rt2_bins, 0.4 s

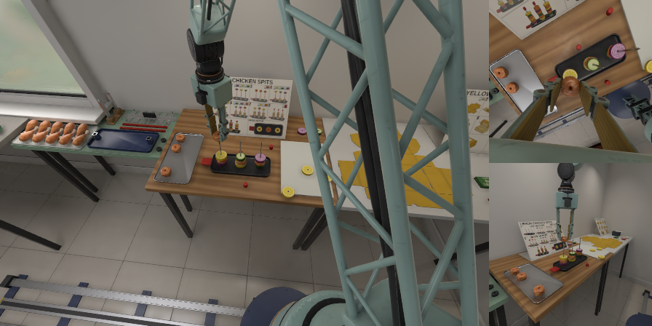R 662 392 215, 0 0 -100, -59 -81 0, 45. Camera 56 218 786, 62 7 -78, 11 -99 0

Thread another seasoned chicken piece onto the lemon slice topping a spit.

0 128 128 102 128 128 128 197
